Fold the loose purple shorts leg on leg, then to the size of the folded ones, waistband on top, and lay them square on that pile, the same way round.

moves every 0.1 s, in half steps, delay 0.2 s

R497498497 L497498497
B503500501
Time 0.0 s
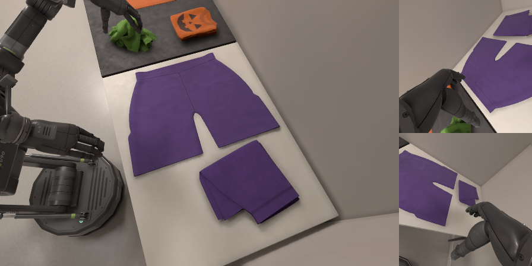C565 R422646307500600500600500506096t515488623i521606624m504606625r487607622l472604602e390617228 L435648417500600500400500494096t515512623i521394624m504394625r487393622l472396602e359647450

B510499505
L502498499 B520498511
B530497516
B539497520
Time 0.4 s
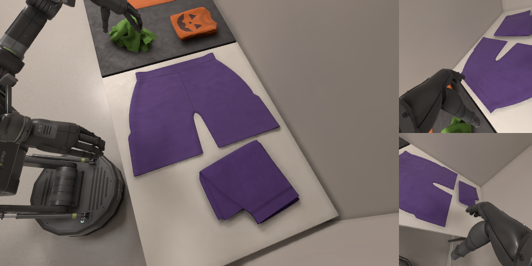C565 R424645308500600500600500507096t515488623i521606624m504606625r487607622l472604602e392617229 L436647418500600500400500493096t515512623i521394624m504394625r487393622l472396602e360647451

L506500498 B547496524
B554496528
B559496531
B562496533
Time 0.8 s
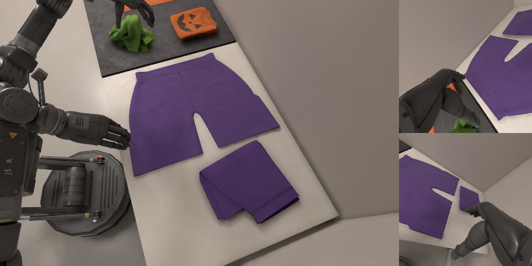C565 R442646314500600500599500513096t515488623i521606624m504606625r487607622l472604602e412617233 L447648426500600500401500487096t515512623i521394624m504394625r487393622l472396602e368647453

B564496534
B563496534
B563496533
R497498499 B558495531
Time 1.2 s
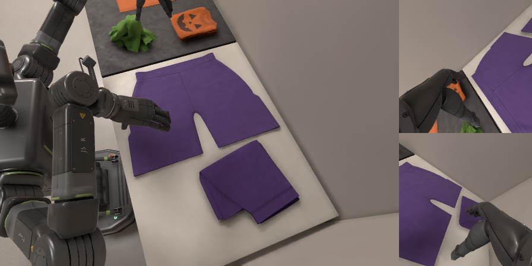C565 R468646327500600500598500522096t515488623i521606624m504606625r487607622l472604602e445617243 L463648438500600500403500477096t515512623i521394624m504394625r487393622l472396602e380647457

B554495528
B547496525
B541497521
B532498517
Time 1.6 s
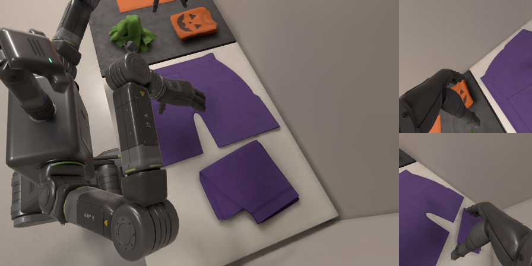C565 R491646340500600500595500531096t515488623i521606624m504606625r487607622l472604602e477617255 L476648451500600500405500469096t515512623i521394624m504394625r487393622l472396602e392647463

B523498512
B512499507
hold
hold
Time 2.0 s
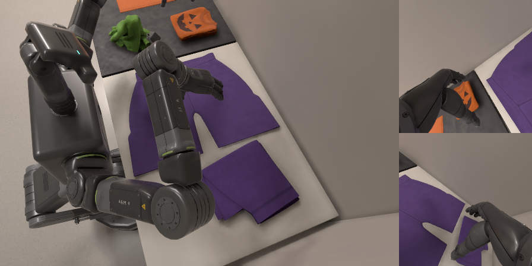C565 R502646349500600500594500535096t515488623i521606624m504606625r487607622l472604602e494617263 L483648458500600499406500465096t515512623i521394624m504394625r487393622l472396602e399647467

hold
hold
hold
hold
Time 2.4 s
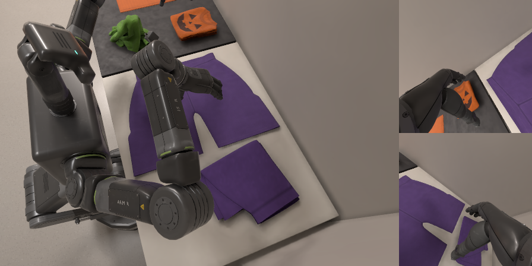C565 R501645348500600500594500535096t515488623i521606624m504606625r487607622l472604602e495617264 L481647458500600500407500465096t515512623i521394624m504394625r487393622l472396602e399647467

hold
hold
hold
hold
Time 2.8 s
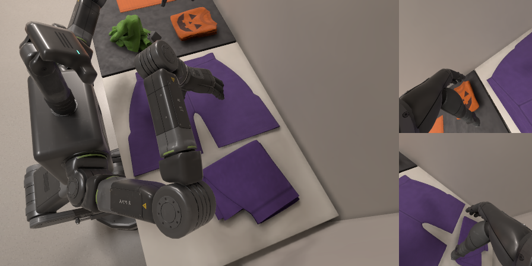C565 R502646349500600500594500535096t515488623i521606624m504606625r487607622l472604602e495617264 L482648458500600500406500465096t515512623i521394624m504394625r487393622l472396602e399647467

hold
R512506498t500505501i500495501m500494500r500495500l500496502 L505506496t500495501i500505501m500506500r500506500l500504502
R527514498t500511501i500489501m500489500r500489500l500492504 L509516495t500489501i500511501m500511500r500511500l500508504
R540522500t500511501i500488501m500488500r500488500l500492504 L513524495t500489501i500512501m500512500r500512500l500508504
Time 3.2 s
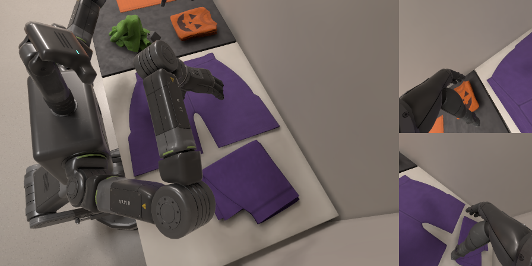C565 R502646349500600500594500535096t515488623i521605624m504606625r487607622l472604602e495617264 L482648458500600500407500465096t515512623i521395624m504394625r487393622l472396602e399647467

R545524500t500512500i500488500m500488500r500488500 L515528494t500488500i500512500m500512500r500512500
R550528503t500512500i500489500m500488500r500488500l501494503 L517532494t500488500i500511500m500512500r500512500l501506503
R555530503t500512500i500489500m500488500r500488500l501490503 L521536492t500488500i500511500m500512500r500512500l501510503
R559536504t500512500i500489500m500488500r500488500l500489502 L521540494t500488500i500511500m500512500r500511500l500511502
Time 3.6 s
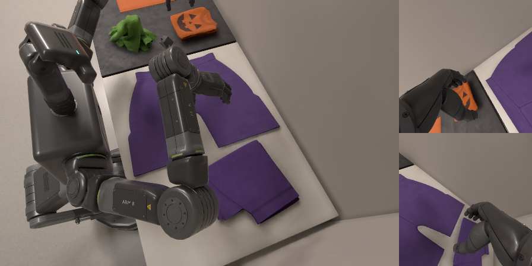C565 R510650349500600500594500535073t515502624i521590626m504591625r488592622l472596607e497620264 L485653457500600500406500465073t515498624i521410626m504409625r488409622l472404607e400648467

R562540505t500510500i500496500m500498500r500495500l500491501 L523542493t500490500i500504500m500502500r500505500l500509501
R566544505t500499500m500499500l500499500e513526501 L525546493t500501500m500501500l500501500
R569546506t500501500i500498500m500498500r500498500l500496500 L527548492t500499500i500502500m500502500r500502500l500504500
R569548508t501512498i500491499m500494499r500498500 L529550491t501488498i500509499m500506499
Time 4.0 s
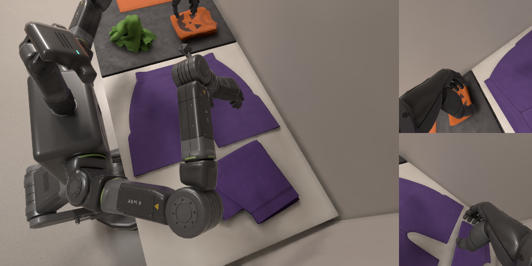C565 R522658350500600500594501535049t515516624i521579626m504581625r488580622l472583609e500626264 L490662457500600500407500465049t515484624i521421626m504419625r488420622l472417609e401651467

R569550508t500501500i500498500m500498500l500499500 L529550493t500499500i500502500m500502500l500501500
R572554509t500509499i500495499m500497499l500499500 L529552493500502500500t500491499i500505500m500503500l500501500
R573556511502502499500t499495500i500503500m500501500 L529554493t499505500i500497500m500499500
R573558511t500496500e513534523 L529556491t500504500e515514499
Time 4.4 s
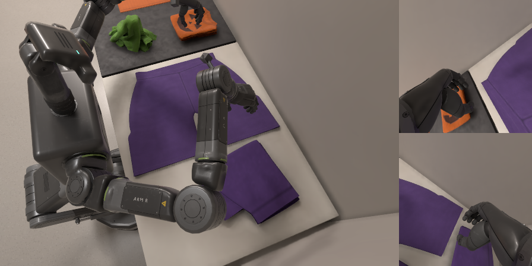C565 R537668352499600500594501535041t515520624i521575625m504577625r488578622l472581609e503632265 L496672456500600500406500465041t516480624i521425625m504423625r488422622l472419609e403655467

R571558512e511530524 L529554491m500499500e516512498
R568556511 L529552493e518516497
R564554512 L529552493e520518497
R562556511 L527554492502500499500e522518496
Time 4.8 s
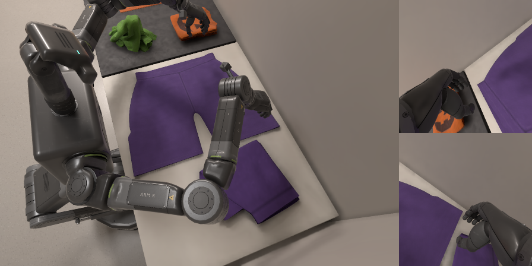C565 R551680355499600500594501534046t515517624i521577625m504578625r488578622l472580609e506639269 L502684455499600500406499465046t515483624i521423625m504423625r488422622l472420609e406658467

R560554512 L527548492e519516495
R556554513 L525546493e519516495
R552552515 L525544493
R548552514 L523542493
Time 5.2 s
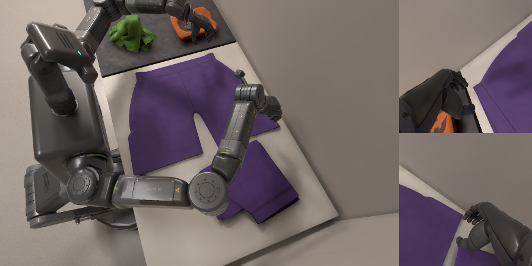C565 R564691358499600500594501534046t515516624i521577625m504578625r488578622l472580609e509645275 L508694454500600500406500465046t515484624i521423625m504423625r488422622l472420609e409661467

R544546515 L521538494
R537542514 L518534496
R533536513 L515530494
R528532511 L515526494
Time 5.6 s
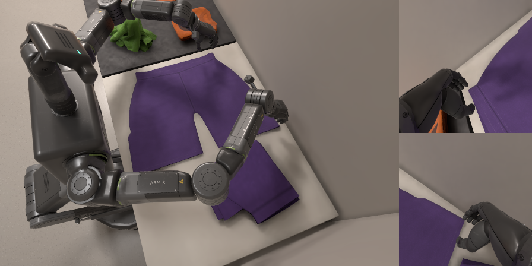C565 R573702361499600500594501534046t515516624i521577625m504578625r488578622l472580609e510652283 L512703453500600500406500465046t515484624i521423625m504423625r488422622l472420609e413664465

R522528509 L513520495
R514518503 L507512497500502500500
R504506500 L501504497
hold
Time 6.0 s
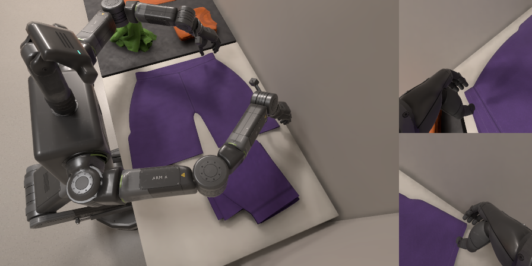C565 R579708364499600500594501534046t515516624i521577625m504578625r488578622l472580609e510656289 L515708452500600500406500466046t515484624i521423625m504423625r488422622l472420609e416667465

hold
hold
hold
R499496496 L499494496
hold
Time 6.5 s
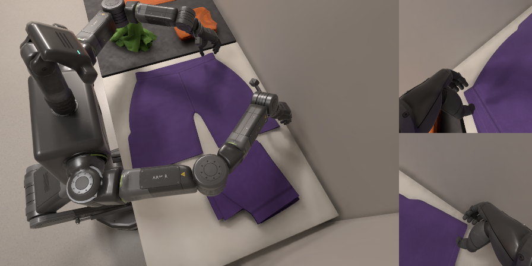C565 R579709364500600500594500534046t515516624i521577625m504578625r488578622l472580609e510657290 L515709452500600500406500466046t515484624i521423625m504423625r488422622l472420609e416667464

hold
L499496498
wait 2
R499502496 L499502498
R499506496 L499506496
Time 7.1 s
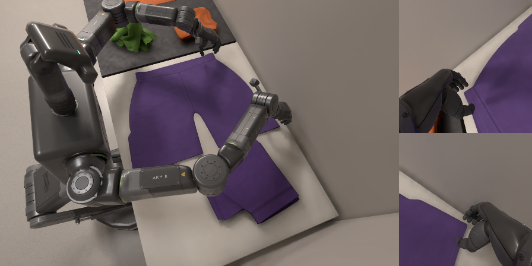C565 R579708364500600500594500534046t515516624i521577625m504578625r488578622l472580609e510657290 L515708452500600500406500466046t515484624i521423625m504423625r488422622l472420609e416667464

R499512498 L499512498
R499514498 L499512498
R499516498 L499516498
R499518498 L499516498
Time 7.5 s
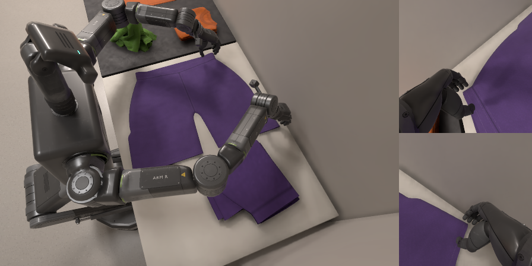C565 R579710364500600500594500534046t515516624i521577625m504578625r488578622l472580609e511658290 L515710452500600500406500466046t515484624i521423625m504423625r488422622l472420609e416667464

R499518498 L499518498
R499518498 L499518498
R501516497e499504509 L501518497
R499516498 L501514497
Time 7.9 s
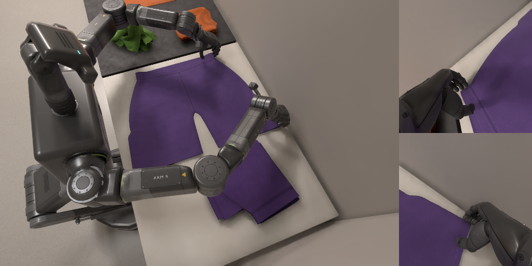C565 R580714364500600500594500534046t515516624i521577625m504578625r488578622l472580609e511660290 L516714452500600500406500466046t515484624i521423625m504423625r488422622l472420609e416669464

R499512498 L499512498
R499510498 L497510499
R499504498
L499500498
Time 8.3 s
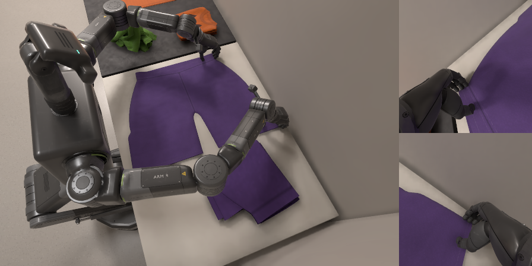C565 R580717364500600500594500534046t515516624i521577625m504578625r488578622l472580609e510661291 L516717452500600500406500466046t515484624i521423625m504423625r488422622l472420609e416670464

Rt500501500
hold
Rt500501501
Rt500506500i500498500m500499500r500496500l500496500 Lt500495500i500502500m500501500r500505500l500505500
Rt501519497i500491499m500495500r500494500l500495500 Lt501483497i500508499m500504499r500506500l500506500
R499502498t502532491i500484497m500491498l500495500 L499502498t502473494i500513498m500507499
Rt502529491i500484497m500491498r500495500l500495500 Lt502474494i500513498m500508499r500504500l500503500
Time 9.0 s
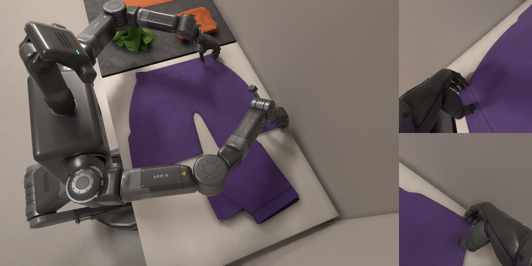C565 R580718364500600500594500534046t515516625i521577625m504578625r488577622l472579609e510661291 L516718452500600500406500466045t515484624i521423625m504423625r488423622l472421609e416671464

Rt501515496m500493499r500494500l500494500 Lt501485496i500510498m500507499r500505500l500504500
Rt499499502i500497501r500493500l500493500 Lt499498501i500505500m500505500r500506500l500506500
Rt499493504i500501501m500498501l500496500 Lt499504502i500502500m500502500
Rt499488504i500505501m500502501r500501500l500501500 Lt498510504i500497501m500499501r499500500l500501500
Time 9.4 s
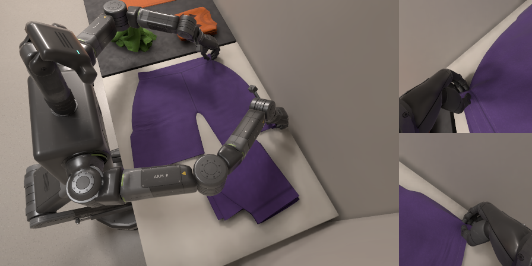C565 R580718364500600500594500534004t517546617i521561623m504568623r488570622l472572609e510661291 L516718452500600500406500466009t517458619i521436623m504431624r488430622l472427609e416671464

Rt499483504i500509501m500504501r500505500l500505500 Lt498516504i500493501m500497501r500496500l500496500
Rt499483504i500510502m500505502r500506500l500506500 Lt499516503i500492501m500496501r500495500l500495500
Rt499485503i500508502 Lt499514502i500492501l500496500
Rt499488501i500506501m500503501 Lt499512501i500494501m500497501
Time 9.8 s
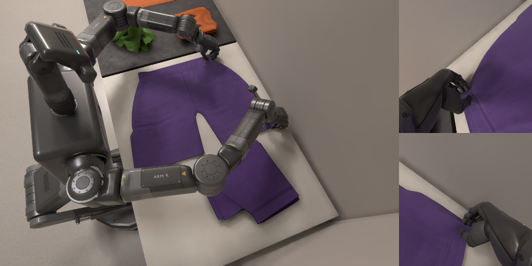C565 R580718364500600500594500534017t516534622i521564624m504568624r488568622l472570609e510661291 L516718452500600500406500466017t516466622i521435624m504432624r487432622l472430609e416671464

Rt499491501i500504501 Lt499511501i500498501
Ri500501500 Lt499509501i500501500
Rt500505500i500498500m500499500r500495500l500495500 Lt500503501i500501500r500502500l500502500
Rt502518496i500491498m500495498l500494500 Lt501487498i500506499m500504499r500504500l500504500
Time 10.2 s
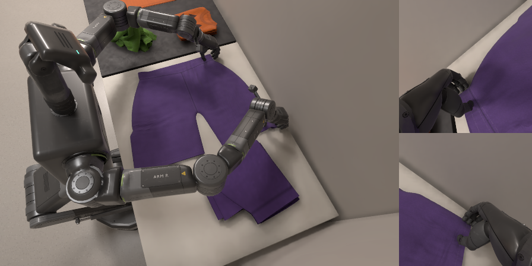C565 R580718364500600500594500534037t515521624i521573626m504572625r488572622l472574609e510661291 L516718452500600500406500466035t515477624i521427625m504428625r487428622l472426609e416671464

Rt503530492i499486497m500492498 Lt503472492i500513497m500508497r500504500l500504500
Rt503530490i499485496m500491498r500497500l500497500 Lt500499500i500501500m500502500r500500499l501500500
Rt501514495i500492498r500497500l500497500 Lt500499500i500502500m500502500r500502500l500502500
Rt500499501i500498500m500497500r500495500l500496500 Lt500493499i500506499m500504500r500505500l500505500
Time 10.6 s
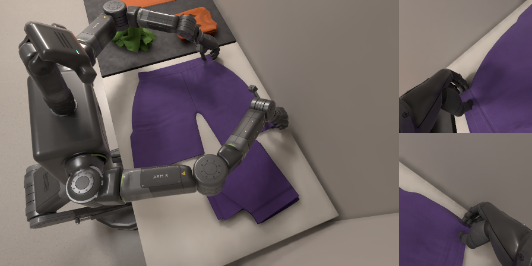C565 R580718364500600500594500534017t516535622i521565624m504568624r488567622l472569609e510661291 L516718452499600500406499466021t516468622i521433624m504431624r487432622l472430609e416671464

Rt499495503i500500501m500499501r500495500l500496500
Rt499494503l501497500 Lt501492498i500506499r500504500l500504500
Rt499492503i500502501m500501501r500500499l501500500 L497498499t500499500i499502500m500502500r500504500l500504500
Rt499489503i500505501m500503501r500504500l500504500 Lt499504502
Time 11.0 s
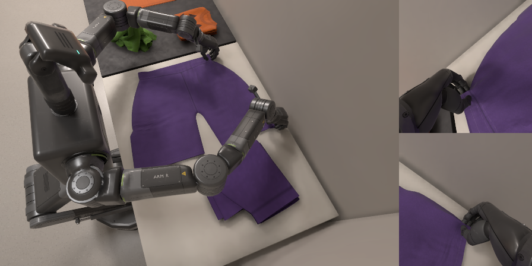C565 R580718364500600500594500534003t517544620i521560623m504563624r488562622l472565609e510661291 L516718452500600500406500466009t516461621i521438624m504435624r487436622l472434609e416671464

Rt499486503i501507501m500505501r500507500l500506500 Lt499506502i500500501r500503500l500503500
Rt499487503 Lt499506502i500500501
Rt499488502 Lr500502500l500502500
Rt499492502i500499501m500499500r500499500l500499500 Lt499503501i500499500m500500501
